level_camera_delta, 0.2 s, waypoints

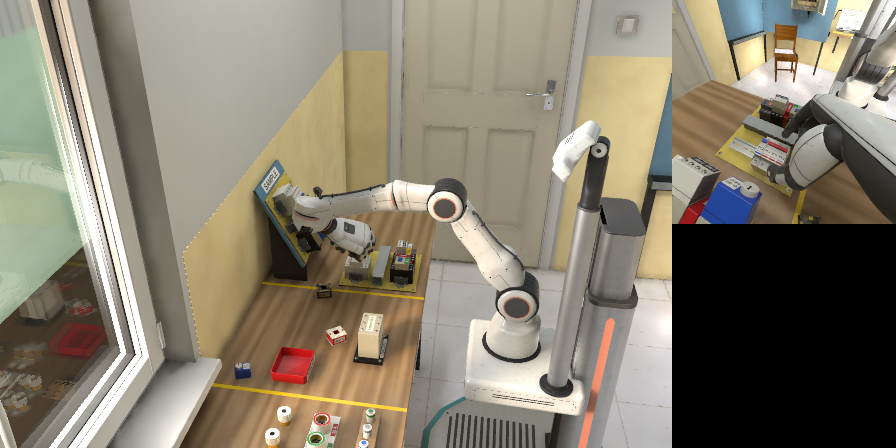R 29 1098 1780, 1 88 48, 100 3 -8, 39, tips 22 25 176, 21 108 178, 9 62 102, -14 57 88, -31 56 80. Camera 1215, -2 49 87, 100 3 0

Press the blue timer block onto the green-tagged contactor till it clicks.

R478493467497470510501t500500500i500500500m500500503r500500504l500500502
